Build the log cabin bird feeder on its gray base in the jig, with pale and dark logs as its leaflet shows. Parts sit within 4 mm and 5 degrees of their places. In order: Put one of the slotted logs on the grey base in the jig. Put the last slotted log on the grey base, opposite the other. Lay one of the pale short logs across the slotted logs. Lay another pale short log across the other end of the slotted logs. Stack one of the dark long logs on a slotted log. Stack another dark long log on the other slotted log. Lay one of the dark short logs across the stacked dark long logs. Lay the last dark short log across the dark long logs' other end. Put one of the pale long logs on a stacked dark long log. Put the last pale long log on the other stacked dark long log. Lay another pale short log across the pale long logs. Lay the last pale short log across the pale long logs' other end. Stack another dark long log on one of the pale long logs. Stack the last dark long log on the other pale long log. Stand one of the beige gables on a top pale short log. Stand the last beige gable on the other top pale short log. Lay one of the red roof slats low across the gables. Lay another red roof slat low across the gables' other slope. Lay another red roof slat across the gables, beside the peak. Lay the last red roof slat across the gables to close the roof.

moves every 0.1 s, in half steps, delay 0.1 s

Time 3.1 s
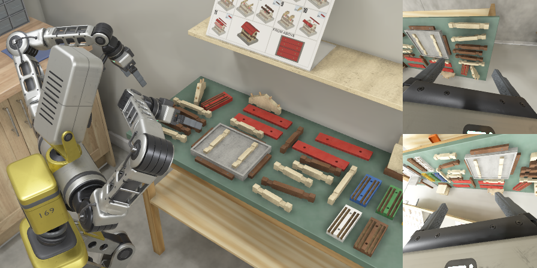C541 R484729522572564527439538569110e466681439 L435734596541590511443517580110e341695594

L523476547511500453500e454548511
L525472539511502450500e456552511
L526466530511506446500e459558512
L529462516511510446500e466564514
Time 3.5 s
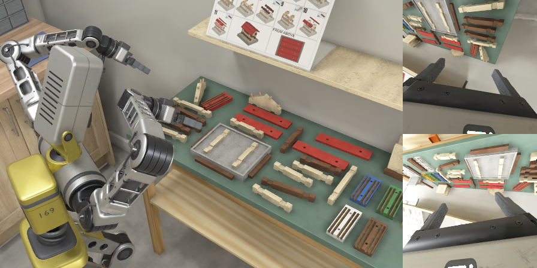C541 R484729522572564527439538569110e466681439 L440729606571569516451531581110e330705596

L530456501511514443500e476570517
L528450485514520441500e481572518
L523440481523520442500e491568519
L514430492539516448500
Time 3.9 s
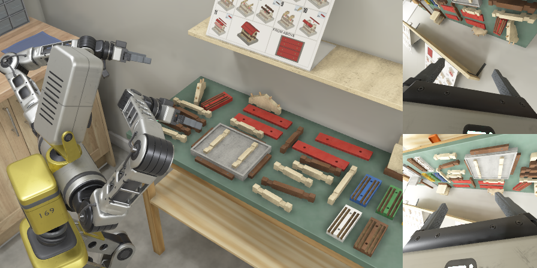C541 R484729522572564527439538569110e466681439 L446720606594531511477540589110e324720600

L505428504553510453500e502552513
L500428500561508454500e508548514
L498432487564508455500e513542515
L498438472566508455500e517534517
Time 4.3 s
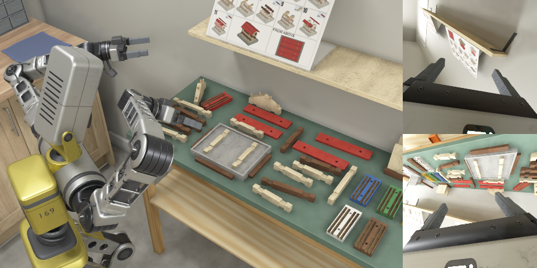C541 R484729522572564527439538569110e466681439 L448704605599491504496509600110e325732603

L497444453570510458500
L498452435572510459500
Re502500499 L498464421573512458500e539526521
L495476406576514459500e541516520
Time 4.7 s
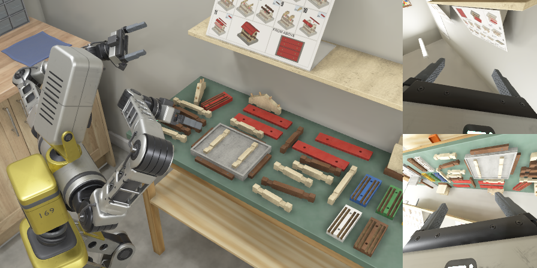C541 R484729522572564527439538570110e466681439 L448692595591462484498458591110e331740607

Re502500499 L490486382587518453500e545506519
L491508379583520458500e547500521
Re501500502 L487526384578522462500e545492515
Re500502500 L485544386579524463500e544484513
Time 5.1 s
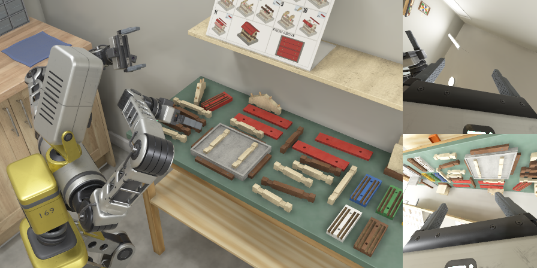C541 R484729522572564527439538569110e466681439 L446689572572455448486416553110e340741611

L483560392581524465500e541478510
L482574402581526465500e541476510
L480588416580528468500e539468507
L481598435578530472500e538458502
